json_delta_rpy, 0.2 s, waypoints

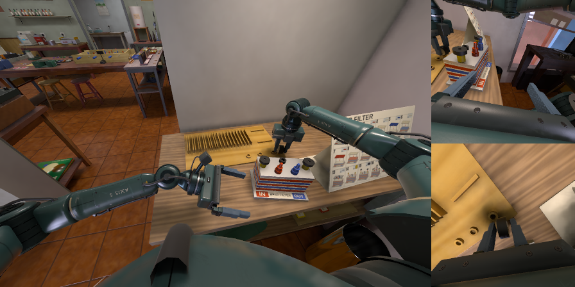R 508 -408 50, -1 0 -100, -45 -89 0, 31. L 300 -137 133, -26 -92 -29, -96 28 0, 110. Base. Camera 111 -18 510, 73 -16 -67, -21 -98 0

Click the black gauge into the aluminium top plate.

{"right": {"position": {"x": -0.7, "y": -0.2, "z": -0.1}, "rotation": {"roll": -0.1, "pitch": -0.2, "yaw": 0.3}}, "left": {"position": {"x": 0.1, "y": 0.0, "z": 0.7}, "rotation": {"roll": 0.0, "pitch": 0.0, "yaw": -0.2}}, "base": {"forward": 0.1, "left": -0.9, "turn_left": 0.0}}
